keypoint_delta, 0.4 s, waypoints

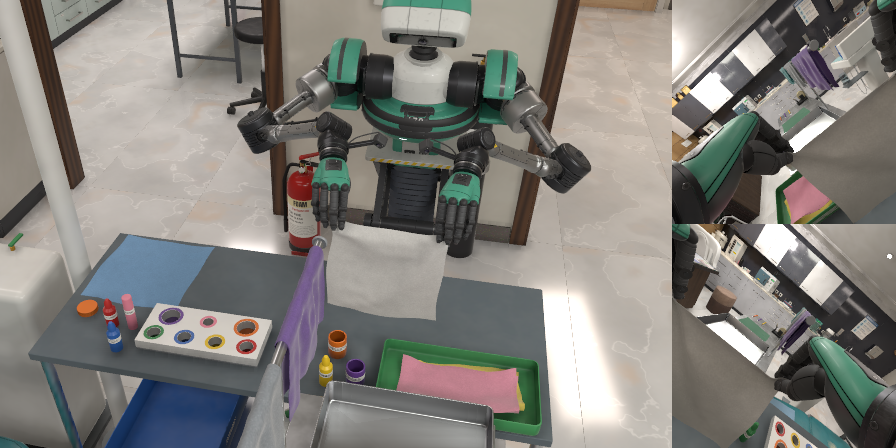R 13 823 1129, -1 89 -46, -2 -46 -89, 0, tips 13 37 126, 20 51 126, 4 49 126, -13 47 122, -28 48 109. L 224 824 1087, -15 89 -43, 33 46 83, 0, tips 15 -43 124, 21 -51 126, 4 -48 126, -12 -47 121, -28 -49 109. Base. Camera 1115, 0 59 81, 100 -1 0

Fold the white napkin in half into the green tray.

R503500500500500499500500499t504522491i499487495m500494497r500500499l500500500 L503500499501502505498498497t502482493i499512495m501506497r500499500l500500500 B519600499
